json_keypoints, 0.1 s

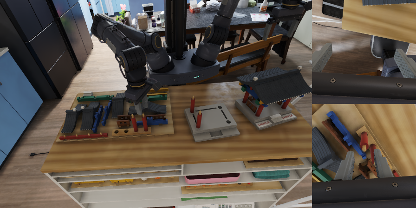R 547 -296 157, 0 0 -100, 80 -60 0, 34. L 340 371 287, 0 0 -100, 0 -100 0, 110. Base. Camera 1066 -274 650, -73 5 -68, 14 99 -8
{"right": {"points": [547.1, -295.5, 277.4, 525.5, -279.4, 157.4, 568.7, -311.6, 157.4]}, "left": {"points": [340.0, 371.4, 407.1, 339.8, 306.3, 287.1, 339.8, 436.3, 287.0]}, "base": [0.0, 0.0, 0.000]}

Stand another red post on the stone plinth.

{"right": {"points": [548.1, -295.5, 271.7, 526.3, -279.3, 151.7, 569.9, -311.8, 151.7]}, "base": [0.0, -0.1, 0.000]}
